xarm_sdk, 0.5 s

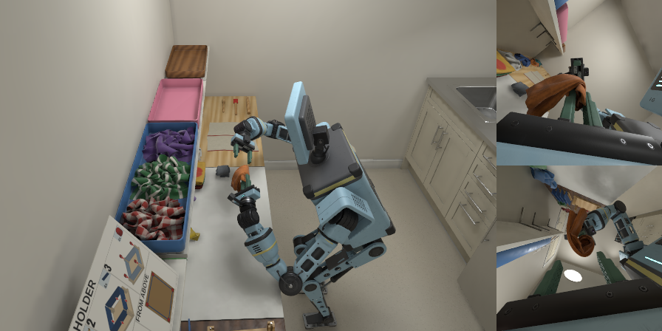R 462 -111 322, 3 99 -14, -83 -5 -56, 64. L 454 5 297, 2 -98 22, -77 12 63, 14. Base. Camera 518 1239 1348, -5 -78 -62, -100 5 2
right.set_servo_cartesian([462.2, -111.0, 322.2, -104.0, 55.0, -13.6])
right.set_gripper_position(498)
left.set_servo_cartesian([454.4, 5.5, 297.4, 71.0, -48.3, 15.6])
left.set_gripper_position(108)
base.move(0.0, 0.0, 0.0)

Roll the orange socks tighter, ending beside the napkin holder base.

right.set_servo_cartesian([463.2, -112.9, 325.0, -117.5, 71.0, -27.7])
right.set_gripper_position(529)
left.set_servo_cartesian([453.6, 4.7, 296.7, 54.7, -65.2, 33.3])
left.set_gripper_position(98)
base.move(-0.1, 0.1, 0.0)
